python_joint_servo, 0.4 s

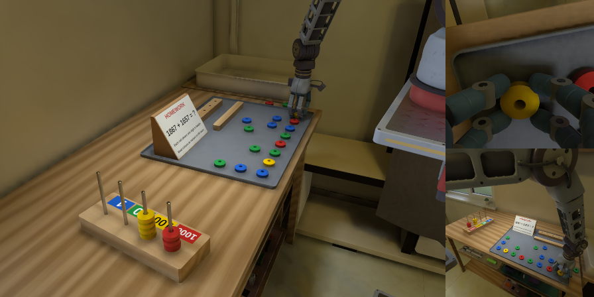R joints 41 76 74 0 29 -133, 645 -422 20, 0 0 -100, -2 100 0, 16, tips 19 -16 146, 18 16 146, -18 17 146, -18 -16 146. Torso joints 578. Base. Camera 178 822 587, 48 -73 -49, -83 -55 1
arm.servo_j([0.722, 1.333, 1.300, -0.001, 0.512, -2.313])
arm.gripper.move(0.016)
arm.move_thumb(0.019, -0.016, 0.146)
arm.move_index(0.018, 0.016, 0.146)
arm.move_middle(-0.018, 0.017, 0.146)
arm.move_ring(-0.018, -0.016, 0.146)
torso.move(0.578)
base.move(0.000, 0.000, 0.000)

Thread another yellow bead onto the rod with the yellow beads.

arm.servo_j([0.675, 1.235, 1.448, 0.000, 0.462, -2.267])
arm.gripper.move(0.014)
arm.move_thumb(0.019, -0.015, 0.147)
arm.move_index(0.018, 0.016, 0.147)
arm.move_middle(-0.018, 0.013, 0.147)
